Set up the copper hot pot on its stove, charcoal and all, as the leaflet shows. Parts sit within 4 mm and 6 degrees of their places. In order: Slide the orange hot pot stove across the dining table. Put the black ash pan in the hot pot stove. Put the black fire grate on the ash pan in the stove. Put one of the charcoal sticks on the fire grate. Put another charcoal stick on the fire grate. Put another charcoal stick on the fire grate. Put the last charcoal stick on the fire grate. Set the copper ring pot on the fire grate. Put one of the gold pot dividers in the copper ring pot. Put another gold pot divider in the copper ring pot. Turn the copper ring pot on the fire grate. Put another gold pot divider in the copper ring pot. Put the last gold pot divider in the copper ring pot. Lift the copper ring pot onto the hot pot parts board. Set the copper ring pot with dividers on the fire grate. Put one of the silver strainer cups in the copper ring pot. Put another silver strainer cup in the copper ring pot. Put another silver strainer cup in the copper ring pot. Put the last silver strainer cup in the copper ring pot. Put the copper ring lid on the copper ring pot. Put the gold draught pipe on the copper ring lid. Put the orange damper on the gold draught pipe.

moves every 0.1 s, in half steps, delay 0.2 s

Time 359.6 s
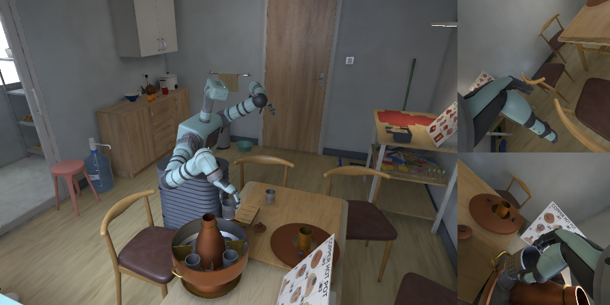C525 R494659475501600501584500446046t513509604i517567605m503567605e430656527 L562644735500600501412500547080t513510603i518411604m503410605e544605678

R496582495e503562510
R500582503
R499562504
R499536504499500502500
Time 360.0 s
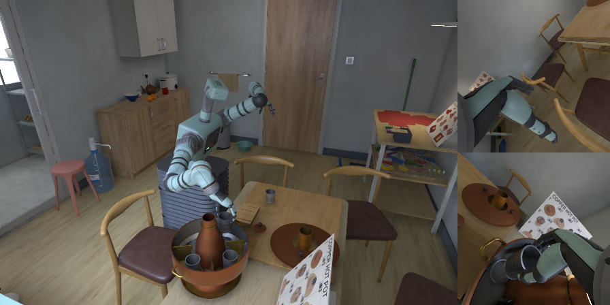C525 R492673470500600501584500446046t513509604i517567605m503567605e430667529 L562644735500600501412500547080t513510603i518411604m503410605e544605678

R499512504
hold
hold
hold
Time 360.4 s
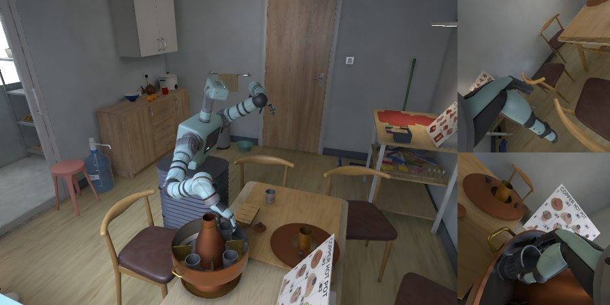C525 R492680471500600500584500446046t513509604i517567605m503567605e429670530 L562644735500600501412500547080t513510603i518411604m503410605e544605678

hold
R499494504
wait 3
R500508503498500499500
R500522503497500498500
